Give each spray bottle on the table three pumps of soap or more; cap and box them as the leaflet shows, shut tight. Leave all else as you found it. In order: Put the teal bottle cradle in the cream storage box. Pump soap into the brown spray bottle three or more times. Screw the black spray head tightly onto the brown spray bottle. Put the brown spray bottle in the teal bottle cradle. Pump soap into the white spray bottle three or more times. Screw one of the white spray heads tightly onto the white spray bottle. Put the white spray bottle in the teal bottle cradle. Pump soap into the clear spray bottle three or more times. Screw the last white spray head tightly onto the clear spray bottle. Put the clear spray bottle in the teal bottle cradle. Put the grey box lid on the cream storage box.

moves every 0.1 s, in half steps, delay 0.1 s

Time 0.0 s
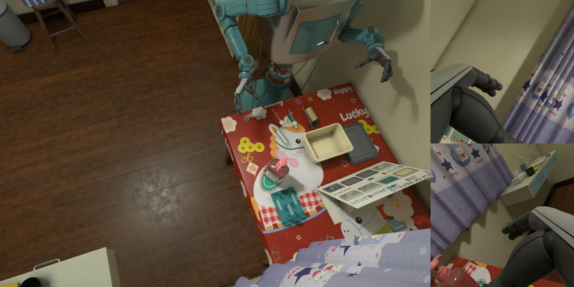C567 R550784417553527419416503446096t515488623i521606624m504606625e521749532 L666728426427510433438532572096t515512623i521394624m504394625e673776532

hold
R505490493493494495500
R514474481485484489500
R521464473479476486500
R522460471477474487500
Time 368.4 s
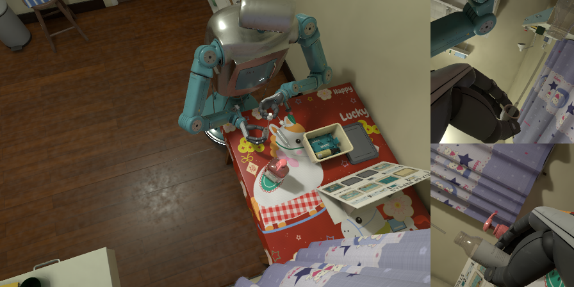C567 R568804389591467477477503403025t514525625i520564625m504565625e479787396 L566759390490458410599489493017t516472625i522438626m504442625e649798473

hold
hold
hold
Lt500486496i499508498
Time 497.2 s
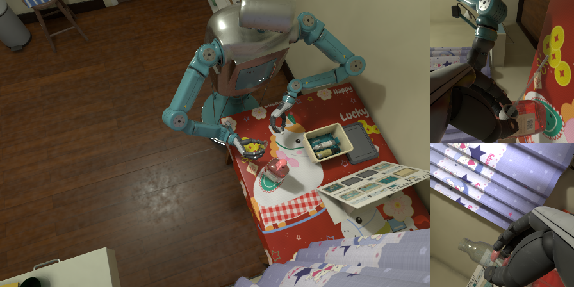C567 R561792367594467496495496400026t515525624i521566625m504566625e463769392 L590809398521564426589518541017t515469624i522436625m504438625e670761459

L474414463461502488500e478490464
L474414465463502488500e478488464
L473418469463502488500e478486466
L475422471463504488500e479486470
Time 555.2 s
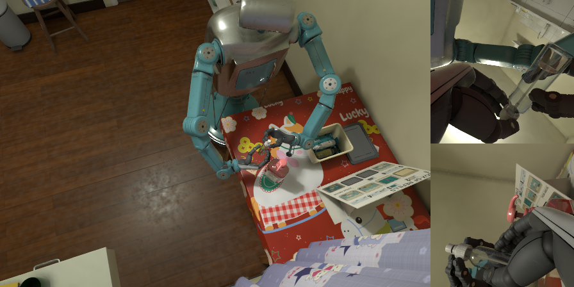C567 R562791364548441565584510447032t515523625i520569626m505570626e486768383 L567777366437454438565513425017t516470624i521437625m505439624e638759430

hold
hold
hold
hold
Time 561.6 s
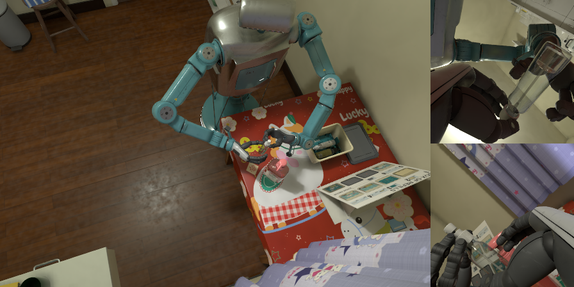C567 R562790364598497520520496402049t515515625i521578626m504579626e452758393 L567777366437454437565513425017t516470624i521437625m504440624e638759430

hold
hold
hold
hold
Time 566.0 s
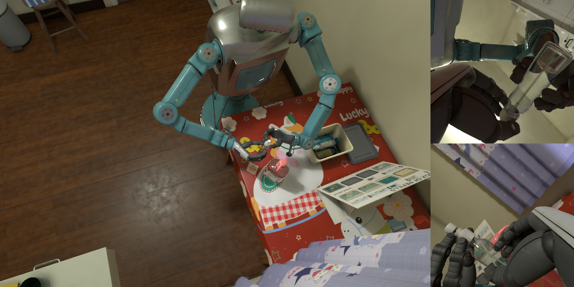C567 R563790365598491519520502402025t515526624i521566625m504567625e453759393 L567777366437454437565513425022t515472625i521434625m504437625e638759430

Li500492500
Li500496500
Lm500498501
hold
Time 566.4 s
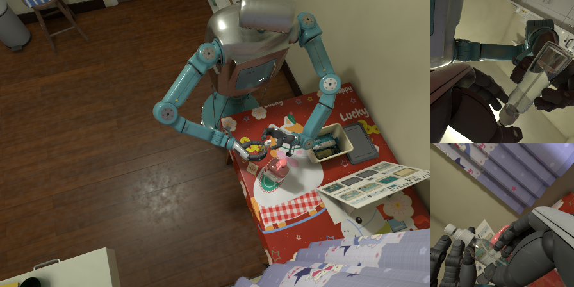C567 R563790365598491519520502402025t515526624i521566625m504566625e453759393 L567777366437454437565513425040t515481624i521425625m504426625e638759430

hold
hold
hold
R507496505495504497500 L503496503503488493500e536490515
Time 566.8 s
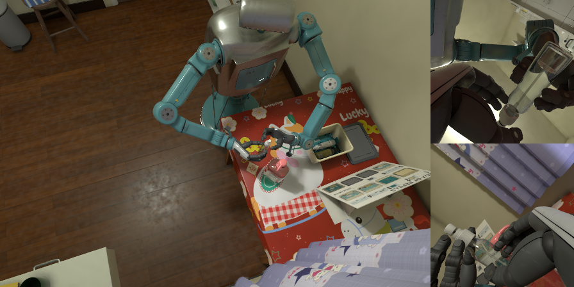C567 R563790365598491519520502402025t515526624i521566625m504566625e453759393 L567777366437454437565513425040t515481624i521426625m504426626e638759430

R514492507493510495500 L508490510507476484500e575478533
R519490510492514493500 L514484515510468481500e585470543
R517490511492514493500 L514484515510466481500
R516490509492514493500 L511486514511468483500
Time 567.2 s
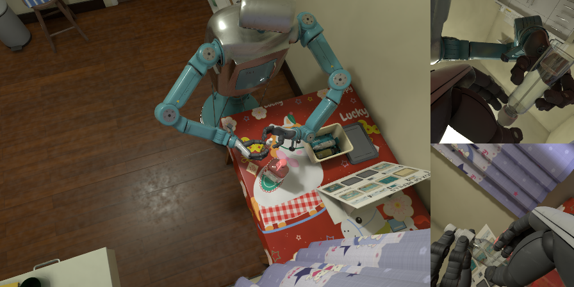C567 R565789366598489514514497401025t515526624i521566625m504566625e455762393 L568775368444462427576510436040t515481624i521426625m504426626e650755436

R518490508492514493500 L511486514511468485500
R519490510492514493500 L511486514511468485500
R517490511492514491500 L509486514512468487500
R516490509494514491500e527518492 L509486512512468489500e530534545
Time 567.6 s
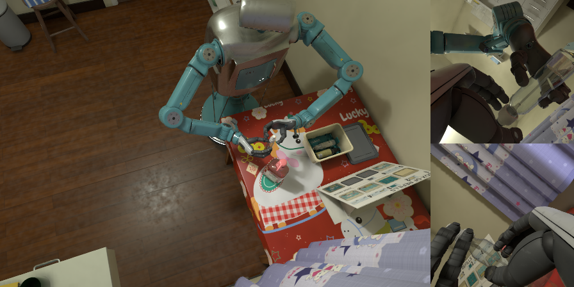C567 R569787368599485505503491400025t515526624i521566625m504566625e459766392 L571773370460474412590505457040t515481624i521426625m504426626e661753445

R516490507494514493500 L509488512512468491500e521544540
R516490507494512493500 L507488515511472494500e512528526
R516492509494510493500 L505488513509476494500e507494505
R516492507494512493500 L506488511509474494500
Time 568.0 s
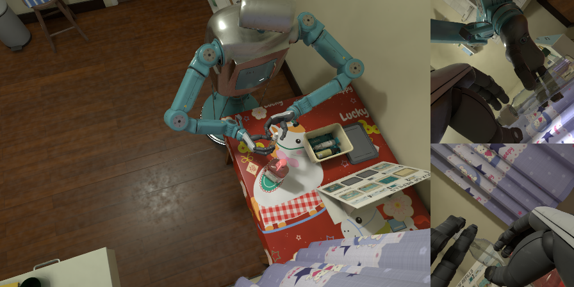C567 R572784369598480496493487401025t515526624i521566625m504566625e465770391 L574770373479484403598502479040t515481624i521426625m504426626e666760452

R516492507494514493500 L506490509511470496500
R516490509494514491500 L508492509512466497500
R519490510494512491500 L510492510514466497500
R519490510494512491500 L510490510514466499500
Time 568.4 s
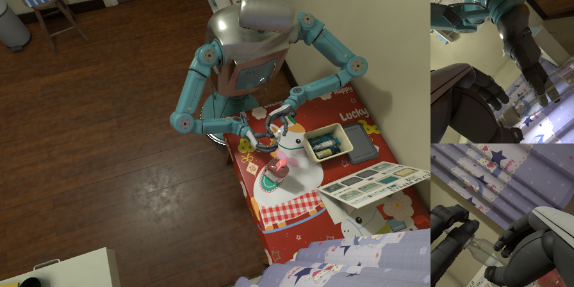C567 R575782370596474488483483403025t515526624i521566625m504566625e471775391 L576768375499492400600500500040t515481624i521426625m504426626e665751448

R519488510494514491500 L508488510513468501500
R518490508494514491500 L508488509511468504500
R518490508494514491500 L508486509510468506500e467492468
R516490507496512491500 L506488509510470506500
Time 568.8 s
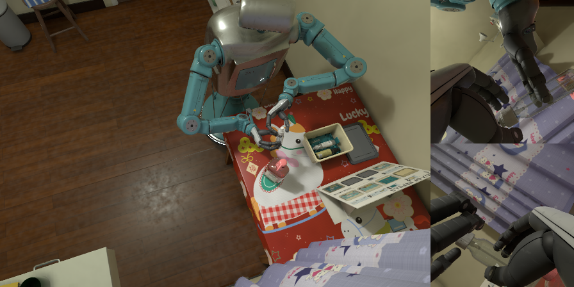C567 R579780372592467480473480406025t515526624i521566625m504566625e478781391 L579766377523501403597499523040t515481624i521426625m504426626e660748442

R509494504
L502500502
hold
hold
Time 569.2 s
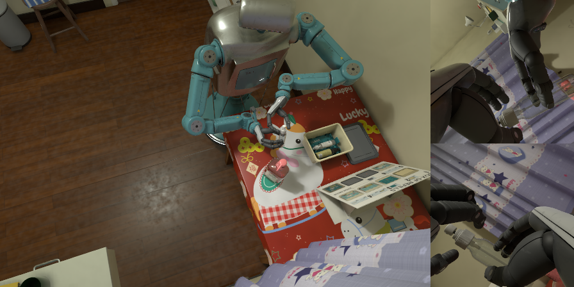C567 R581778373590463476467480408025t515526624i521566625m504566625e482783392 L580765378535506407593500535040t515481624i521426625m504426626e656747439

hold
hold
hold
hold
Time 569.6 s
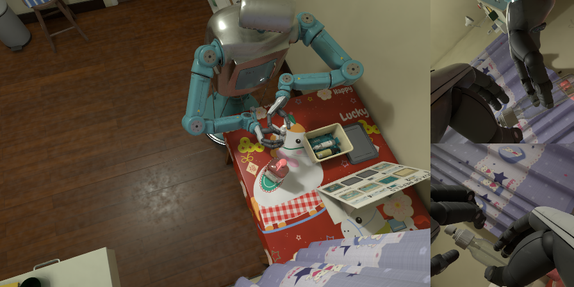C567 R581778373590463476467480408025t515526624i521566625m504566625e482783392 L580765378535506407594500535040t515481624i521426625m504426626e656747439

hold
hold
hold
hold
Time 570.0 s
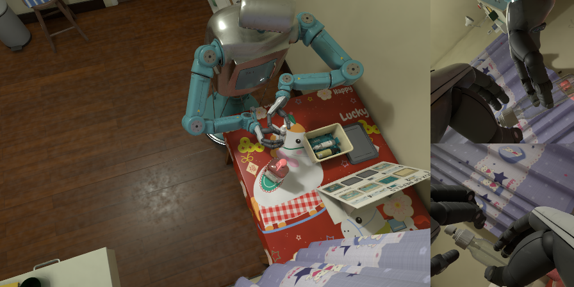C567 R581778373590463476467480408025t515526624i521566625m504566625e482783392 L580765378535506407594500535040t515481624i521426625m504426626e656747439

hold
hold
hold
L502498498500498498500t500495500i500505500m500506499
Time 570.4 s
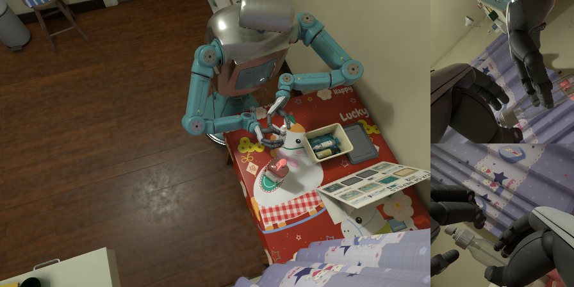C567 R581778373590463476467480408025t515526624i521566625m504566625e482783392 L580765378535506407594500535040t515481624i521426625m504426626e656747439

L501496496499498496500
L502498498m500505500
Lt500496500i500505500m500504500
Lm500504500
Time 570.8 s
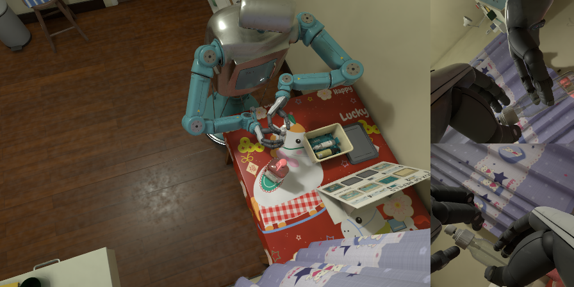C567 R581778373590463476467480408025t515526624i521566625m504566625e482783392 L581765378536505407593499536031t515477624i521431625m504431625e656746438

L500500500t500497500i500504500m500505500
Lt500497500i500505500m500504500
Lt500497500m500504500
Lt500496500i500505500m500505500
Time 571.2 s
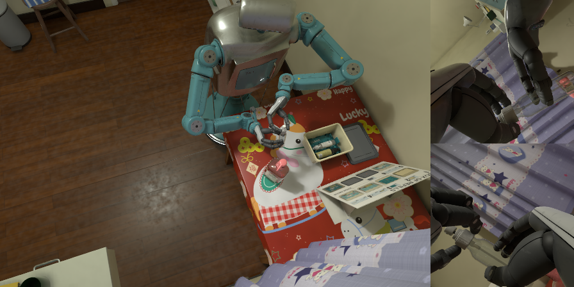C567 R581778373590463476467480408025t515526624i521566625m504566625e482783392 L581765378536505407593499536023t515474624i521435625m504436625e656746438

Lt500501500i500499500
Li500499500m500505500
R500500500498498500500 L500500500500502500500t500493498i499505498m500501499
R500500498497488505500 L502500502501516496500t501485496i499510497m500502498
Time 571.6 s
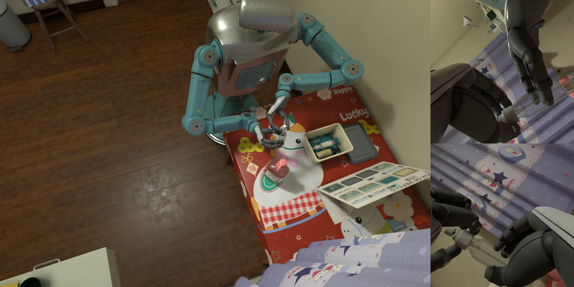C567 R581778373590463476467480408025t515526624i521566625m504566625e482783392 L581765378536505407593499536022t515475624i522436626m504440626e656746438

R497500497497478507500 L506500501505530493500t501487498i499508498m500501499
R497498495497472507500 L509500502504536491500t501488498i500508498m501502499
R499498494495470507500 L509500502504538491500t500488497i500510497m501503499
R499498494495470507500e476458483 L508500500506538490500t501486496i500512496m501504498
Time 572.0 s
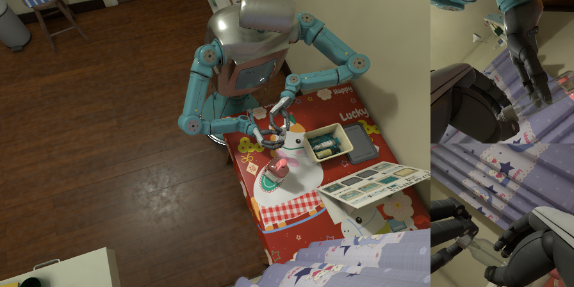C567 R581778373593466489480477405025t515526624i521566625m504566625e478779390 L581765378520505402598494520018t516471624i521437626m504440625e663742445

R499498496495470507500 L508500498506538490500t501485496i499513496m500505498
R499498494495470507500 L508500498506538490500t501484495i499514495
R499498494495468507500 L510500498506540490500
R499498494495468507500 L509500496506540490500
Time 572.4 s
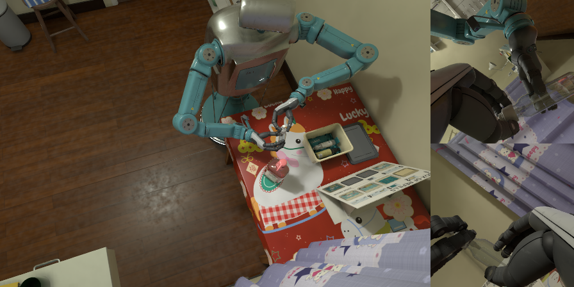C567 R581778372595471511503473404025t515526624i521566625m504566625e473771387 L581765378493509401599487492017t516471624i521437625m504440625e670737454

R501498494498470509500 L509500496504538491500
R501498494498470509500 L509500496504538491500
R501498496495470507500 L509500496506538490500
R501498496495470507500 L507500494506538489500
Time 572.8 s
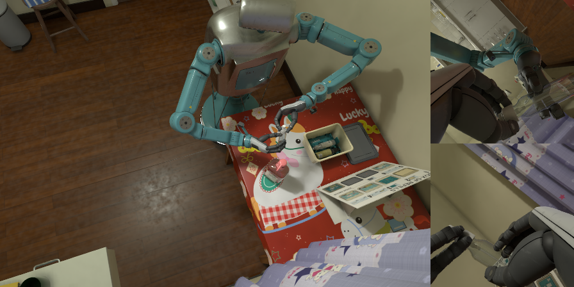C567 R581778372592477533526472408025t514526624i521566625m504566625e471764385 L582765378466513407592482464017t515470624i522437625m504440625e673735458

R501498494495470507500 L505500495504538489500
R501498494495470507500 L507498494504538491500
R501498496498470509500 L507498492506538490500
R503498495498470509500e529464482 L505498493506536490500
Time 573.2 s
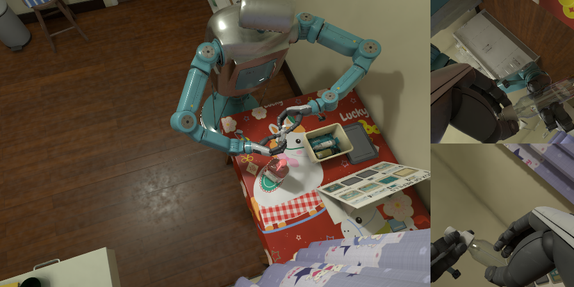C567 R581778372583483553547471417025t514526624i521566625m504566625e474758382 L582765378443519420577478440017t515470624i522437625m504440625e671734455

R503498495495470507500 L505498493504536491500
R503498497495470507500 L505500493504538491500
R503498497495470507500 L505500493504538491500
R503496495495470507500 L503498493504538491500
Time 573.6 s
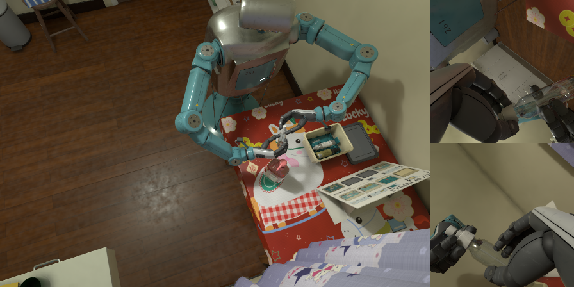C567 R581778372571489570565472429025t515526624i521566625m504566625e480752379 L582764377425526439556476421017t515470624i522437625m504440625e665733447

R503496497495470507500 L503498493506538489500
R503498497497470507500 L503500493506536489500
R503498497497470507500 L500500492504536491500
R505498497495470507500 L502500491504538491500
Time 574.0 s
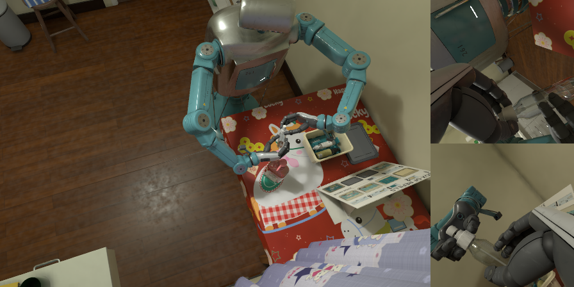C567 R581778371554494584580475446025t515526624i521566625m504566625e490748376 L583764377414534463530476408017t515470624i522437625m504440625e654733437

R504498499495472505500 L500500492504536491500
R502498500498482502500 L499500496503522493500
R500498500500492500500
R500498502 Lt504484495
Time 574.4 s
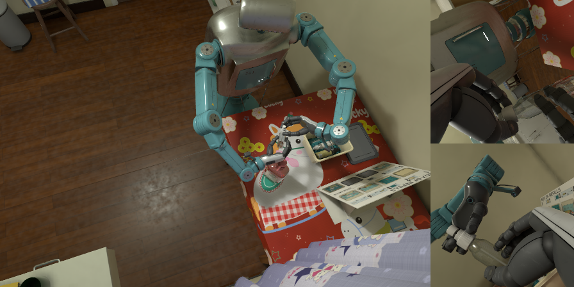C567 R582778371538498592590477463025t515526624i521566625m504566625e499749376 L582765376409539485506477403017t514470624i522438625m504440625e639733428

hold
R500500500
hold
hold
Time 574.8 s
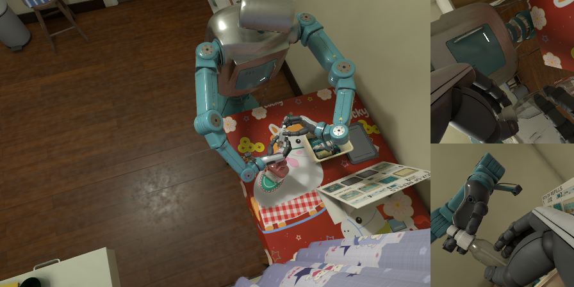C567 R582778371537498593590477463025t515526624i521566625m504566625e500749376 L582764376409540485506477403017t515470624i522438625m504440625e638733428

L502500500
hold
hold
hold
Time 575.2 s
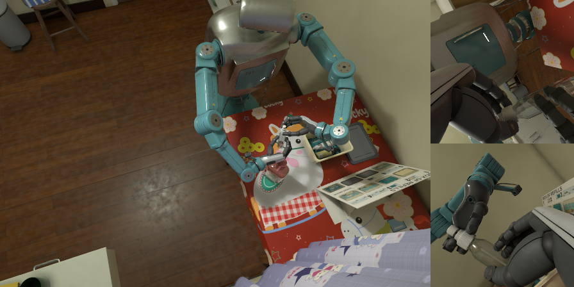C567 R582778371537498593590477463025t515526624i521566625m504566625e500749376 L582764376409540485506477403017t515470624i522438625m504440625e638733428

hold
Lt503487496i499511496
Lt501494499i499505499m500502499
Lt500501500i500499500m500499500
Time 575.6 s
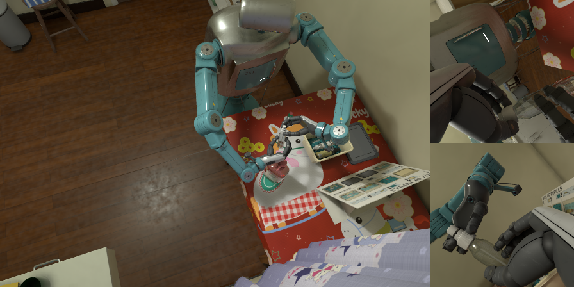C567 R582778371537498593590477463025t515526624i521566625m504566625e500749376 L582764376409540485506477403017t515471624i522438625m504440625e638733428

Lt500501500
Lt500502500i500498500m500498500
Lt500502500i500498500m500498500
Lt500504500i500496500m500495500
